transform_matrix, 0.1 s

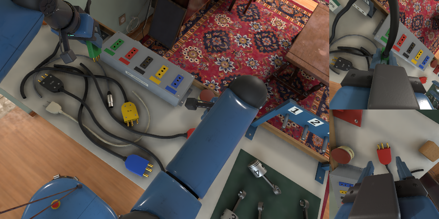R 657 -237 965, 0 0 -100, -81 -58 0, 65. L 639 193 1035, 45 4 -89, 45 -87 19, 22. Camera 392 -179 1485, 40 15 -90, 58 -80 13
right matrix: 0.580 -0.815 0.001 0.657 -0.815 -0.580 0.003 -0.237 -0.002 -0.002 -1.000 0.965; gripper: 0.065
left matrix: 0.769 0.453 0.450 0.639 0.490 -0.871 0.040 0.193 0.411 0.190 -0.892 1.035; gripper: 0.022

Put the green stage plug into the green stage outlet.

right matrix: 0.580 -0.815 0.000 0.657 -0.815 -0.580 0.004 -0.237 -0.003 -0.002 -1.000 0.965
left matrix: 0.757 0.351 0.552 0.650 0.381 -0.922 0.064 0.209 0.531 0.162 -0.832 1.034; gripper: 0.008
